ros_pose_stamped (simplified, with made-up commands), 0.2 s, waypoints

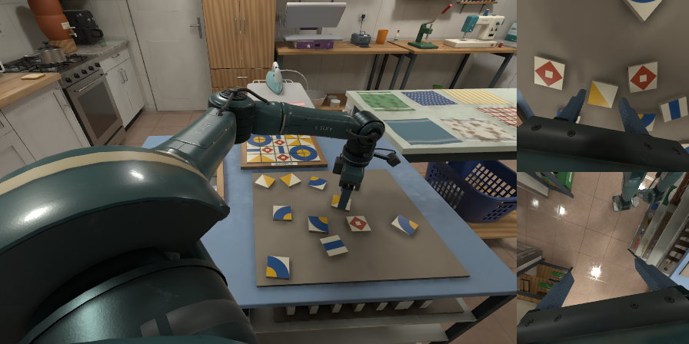R 299 -375 1241, 0 0 -100, 0 100 0, 110. L 544 324 952, -1 0 -100, -84 -54 1, 60. Base. Head 55 38. Camera 79 71 1406, 45 65 -61, 82 -57 0
right_pose: {position: {x: 0.2995, y: -0.3754, z: 1.2411}, orientation: {x: -0.001, y: 1.000, z: 0.000, w: 0.000}}
right_gripper: {position: 0.1100}
left_pose: {position: {x: 0.5445, y: 0.3237, z: 0.9516}, orientation: {x: 0.878, y: -0.478, z: -0.005, w: 0.001}}
left_gripper: {position: 0.0596}
base: {forward: 0.0000, left: 0.0000, turn_left: 0.000}
head: {pan: 0.959, tilt: 0.662}

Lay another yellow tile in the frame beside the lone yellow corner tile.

right_pose: {position: {x: 0.2995, y: -0.3754, z: 1.2410}, orientation: {x: -0.001, y: 1.000, z: 0.000, w: 0.000}}
left_pose: {position: {x: 0.5437, y: 0.3242, z: 0.9456}, orientation: {x: 0.879, y: -0.477, z: -0.005, w: 0.002}}
base: {forward: 0.0000, left: 0.0001, turn_left: 0.000}
head: {pan: 0.941, tilt: 0.664}
